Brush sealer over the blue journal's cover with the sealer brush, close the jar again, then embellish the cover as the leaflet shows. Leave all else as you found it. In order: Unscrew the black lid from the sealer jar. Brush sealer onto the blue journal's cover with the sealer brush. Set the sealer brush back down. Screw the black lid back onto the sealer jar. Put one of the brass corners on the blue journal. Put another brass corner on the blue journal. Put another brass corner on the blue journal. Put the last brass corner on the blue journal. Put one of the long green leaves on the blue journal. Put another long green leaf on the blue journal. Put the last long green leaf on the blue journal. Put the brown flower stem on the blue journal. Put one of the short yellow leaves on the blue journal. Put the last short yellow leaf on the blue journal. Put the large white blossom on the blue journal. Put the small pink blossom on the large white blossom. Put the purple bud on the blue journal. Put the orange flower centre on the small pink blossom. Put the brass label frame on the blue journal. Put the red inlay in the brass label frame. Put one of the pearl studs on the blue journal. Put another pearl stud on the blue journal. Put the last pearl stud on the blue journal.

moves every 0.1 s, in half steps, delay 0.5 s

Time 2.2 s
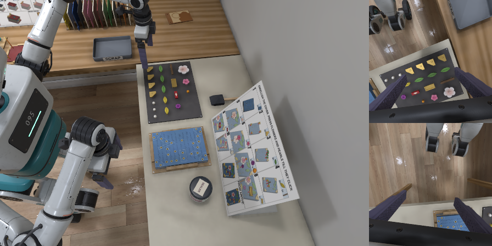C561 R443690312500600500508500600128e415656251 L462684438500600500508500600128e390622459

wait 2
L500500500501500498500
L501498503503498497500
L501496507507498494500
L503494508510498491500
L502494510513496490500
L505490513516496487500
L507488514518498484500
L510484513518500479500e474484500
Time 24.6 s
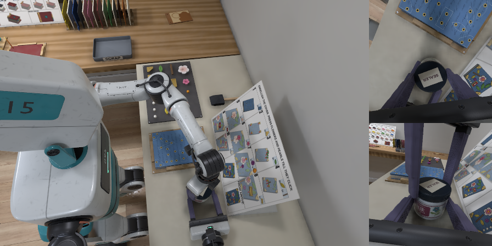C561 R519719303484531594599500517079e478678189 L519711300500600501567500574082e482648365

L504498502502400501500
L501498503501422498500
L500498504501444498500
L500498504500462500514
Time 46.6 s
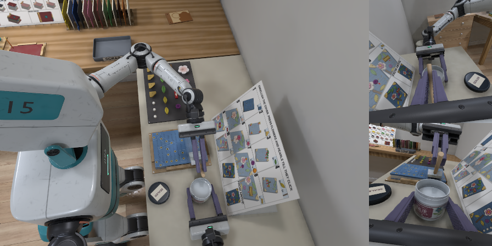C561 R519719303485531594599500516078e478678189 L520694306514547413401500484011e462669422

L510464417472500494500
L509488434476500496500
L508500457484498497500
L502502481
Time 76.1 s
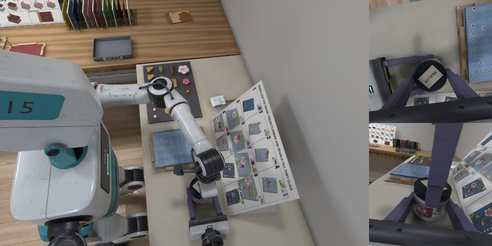C561 R519719303485531594599500516078e478678189 L519711300500600500484501599082e484654366

L499500502500536500500
L499500502500536500500
L499500502502536501500
L499500502502532501500
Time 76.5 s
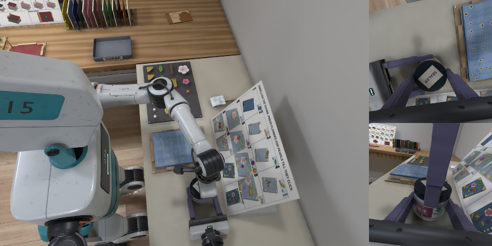C561 R519719303485531594599500516078e478678189 L519711300500600500495500600082e484654366

L499500502502530501500
L499500502502526501500
L497500501502520501500
L497500501502518501500
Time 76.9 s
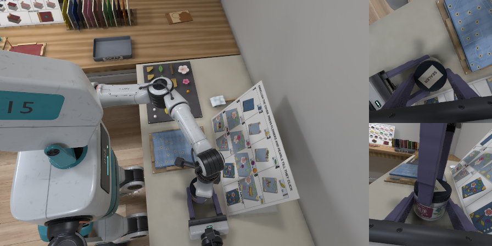C561 R519719303487531594599500514078e477678188 L519711300500600499519501598082e484655366

L497500503502518501500
L497500503502518501500
L497500503502520501500
L497500501502520501500
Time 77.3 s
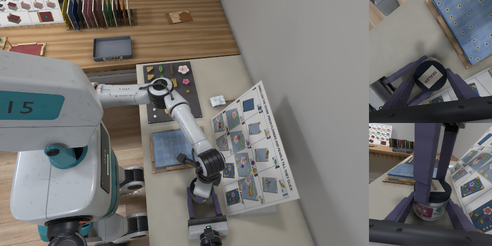C561 R519719303489531595599500512078e477678188 L520711300500600499531500595082e484655365

L497500501502520501500
L497500503502520501500
L497500503502522501500
R500500500500500500500 L500500500500500500500
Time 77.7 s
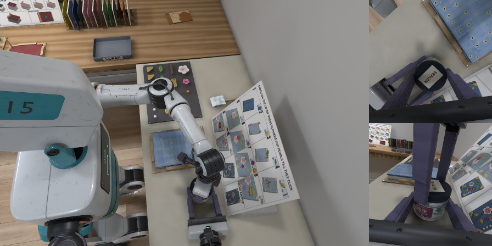C561 R519719303489531595599500511078e476678187 L520711300500600499536500593082e484655366

hold
hold
hold
hold
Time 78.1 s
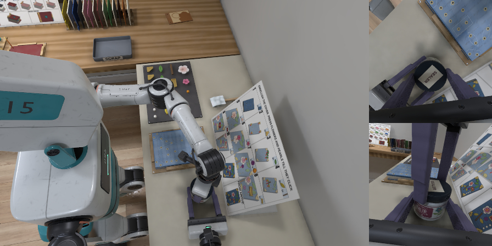C561 R519719303490531595599500510078e476677187 L520711300500600499540501592082e484655366

R500500500500502500527 L500500500500498500518
R502498496 L500496500
R503492473 L500474500
R508482447 L500448504
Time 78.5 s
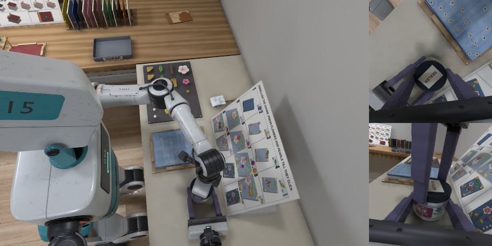C561 R519719303489531595599500512078e476678187 L520711300500600499539500592082e484655365

R508474427 L495430517500490500500
R510468422 L489430536500478500460e489456530
R510448432 L479456569500462500460e487462571
R505432452 L469488596502448501460e480470600
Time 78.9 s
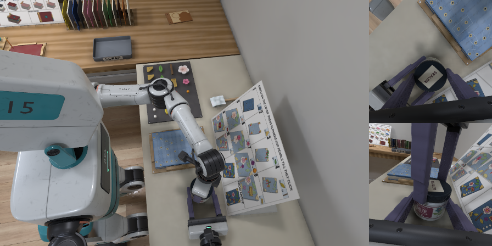C561 R520718301489531595599500511091e475677186 L520709300500600500538500592087e484654365

R501436477 L467506610501440503500e470478614
R501450494 L465510611499438502460e467494612
R500472500 L465510611499438502480e460504607
L465512611501438503500e455508598
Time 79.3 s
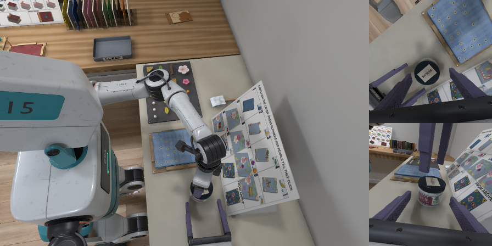C561 R522710285490531595599500510105e467673181 L517695308501600500522500597100e481645373

L465512611501438503500e446506594
L465512611501438503500
R499500502 L465510611501440503500
L466510609501440503500
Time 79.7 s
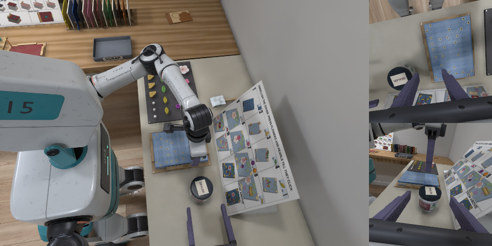C561 R522699282490531595599500511105e465671179 L509697336502600499471501596060e474643398

L466510609501438503500
L467510612499438502500
L467510612499440502500e414514557
L466510608501442503500
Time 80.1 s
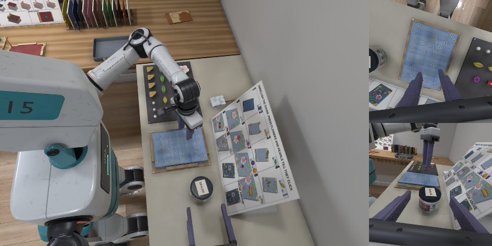C561 R522699282490531595599500511105e465671179 L503699357501600500435501576043e461645418

L470508594502448501500
L474506580502456501500
L481504559502468501500
L490504539502478501500
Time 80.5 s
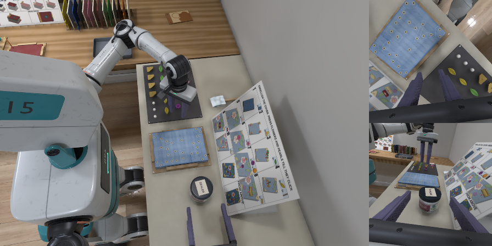C561 R522699282490531595599500511105e465671179 L495702381501600499408501538043e442649434

L496502520
hold
L500500500500500500500
hold
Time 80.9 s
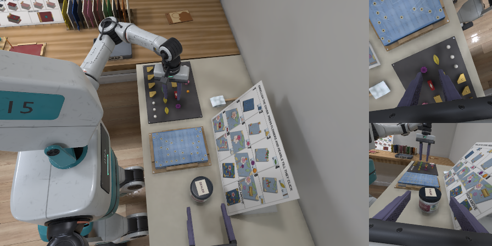C561 R522699282490531595599500511105e465671179 L490703399501600499400501506043e429653440

B500500501
B498500511
B494500529
R499500502 L497500501 B491500544
B490500551
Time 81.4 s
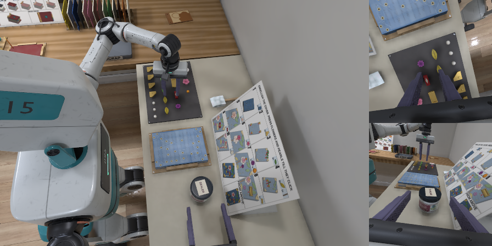C561 R522699282490531595599500511105e465671179 L489703401500600500400500501043e427654441

R501500503 B491499546
B493499532
R501500498 B497500513
R502500496 L503500499
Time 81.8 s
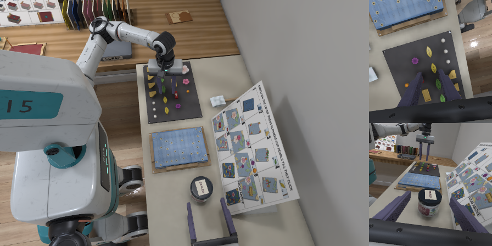C561 R521699293481531593598500520105e472671184 L476703409500600500400500491043e415654441

hold
hold
R498500499
hold
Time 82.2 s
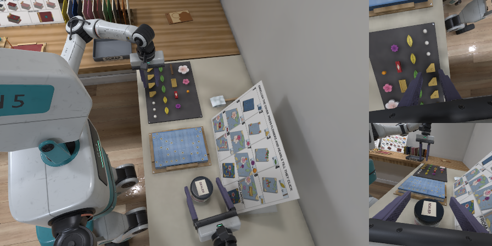C561 R519699302473531591596500528105e481671190 L465703413501600500401501483043e398654441

hold
L500502500
L500518504
L501534507
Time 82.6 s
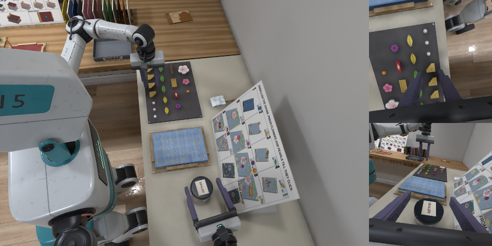C561 R519699301474531591596500528105e481671190 L466703413500600500401500484043e399654441

L501546507
L502550505500502500500
L500544504
L499532502
L500516500
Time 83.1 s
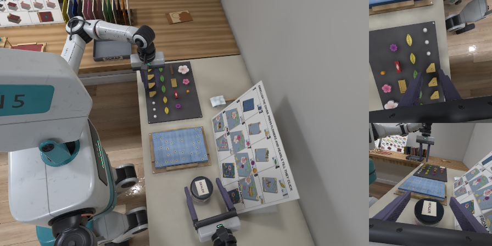C561 R519699301474531591596500528105e481671190 L467708414500600500401500483043e398655441

hold
hold
L500508500
L501516498
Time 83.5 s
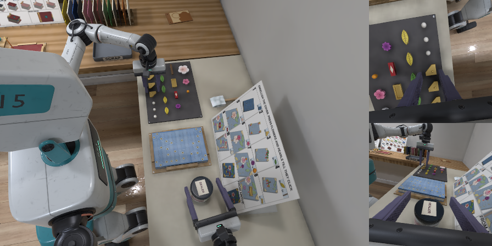C561 R519699301474531591596500528105e481671190 L466717415500600500401500484043e397659442

L501518498
L500514500502500501482
L500508500
hold
hold
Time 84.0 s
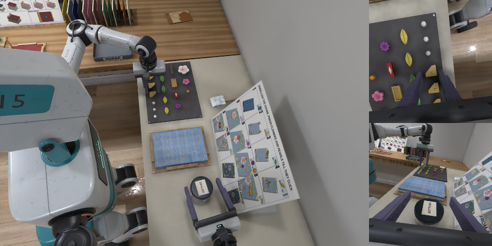C561 R519699301474531591596500528105e481671190 L467718415500600500401500484043e397659442

hold
hold
L500496500498500499493
L501476498498500499504
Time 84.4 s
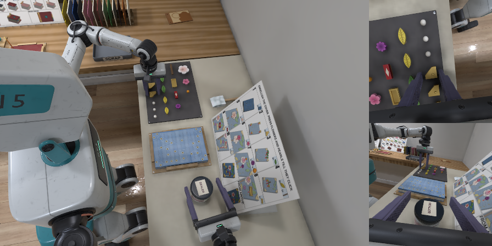C561 R519699301474531591596500528105e481671190 L466721414500600501401500484031e397660442

L502456494
L505450474
L506458446e534472493
L511476413
L516492392
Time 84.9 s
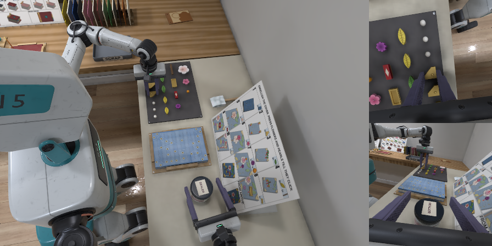C561 R519699301474531591596500528105e481671190 L467717414500600500401500484031e397659442

L516500383
L517500381e583474469
L516500383e585470460
L515502385
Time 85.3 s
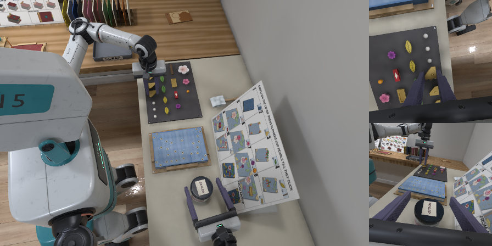C561 R519699301474531591596500528105e481670190 L468710403500600500401500484031e404654440

L516504393
L513508410
L509518443
L505528474
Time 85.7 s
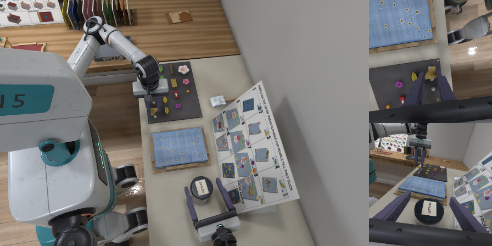C561 R519699301474531591596500528105e481671190 L472710377500600501401500484031e423649433

L501520492
hold
L500500500
hold
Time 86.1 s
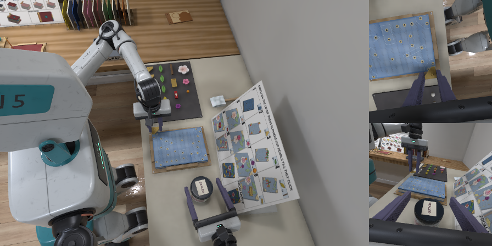C561 R519699301474531591596500528105e481671190 L474712358500600501401500484031e438646424

hold
L500506500
L502510501
L502510501
L500510500
hold
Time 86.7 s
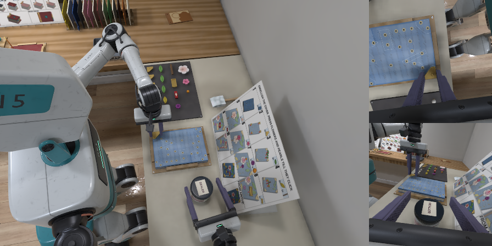C561 R519699301474531591596500528105e481671190 L474715357500600500401500484031e438647423

hold
L500502500500500500515
L500502500500500500506
hold
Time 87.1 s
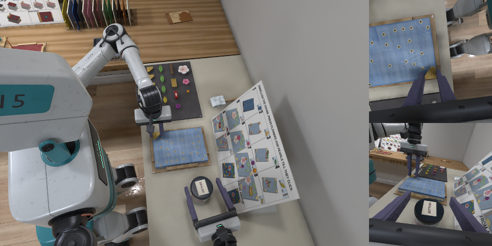C561 R519699301474531591596500528105e481671190 L474717357500600500401500484031e439649424

hold
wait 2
L500496500
L501476503
L500460511500500500506
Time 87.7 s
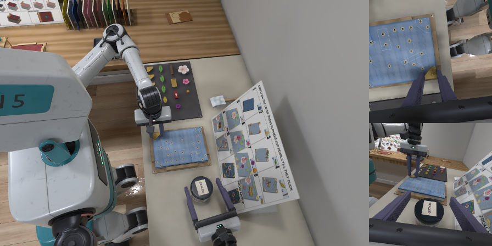C561 R519699301474531591596500528105e481671190 L474717357500600500401500484039e439649423

L493464541e465486520
L489478576e439496539
L486490598
L483498610
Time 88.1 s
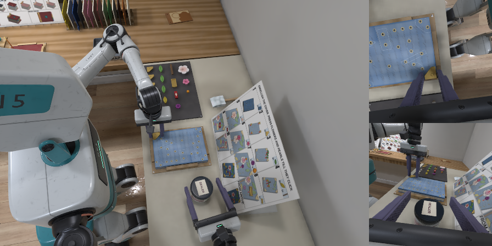C561 R519699301474531591596500528105e481671190 L474715357500600500401500484037e438648424

L484500613
L483500615
L483500615
L483500615
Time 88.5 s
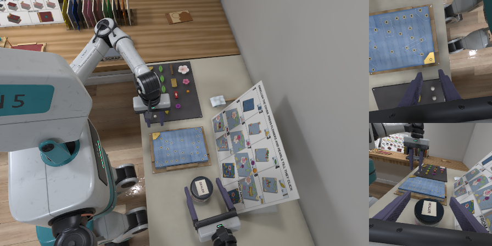C561 R519699301474531591596500528105e481670190 L472709375500600499401500484043e426647431

L485500615e436514512
L484502613e445510507
L486510598
L489520580
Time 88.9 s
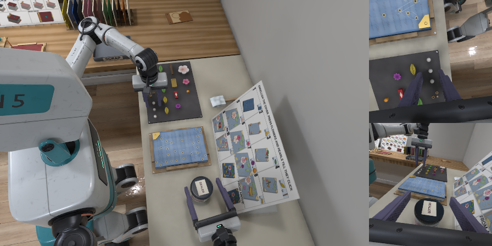C561 R519699301474531591596500528105e481670190 L469709397500600499401500484043e408654440

L494532550
L498534521
L500522504
hold
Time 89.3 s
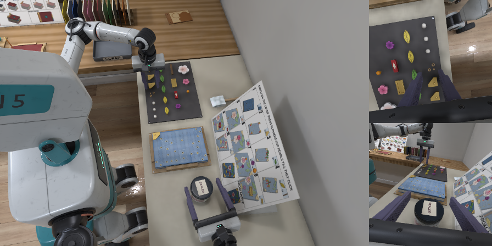C561 R519699301474531591596500528105e481671190 L465711423500600499401500484043e395657442

hold
hold
hold
hold
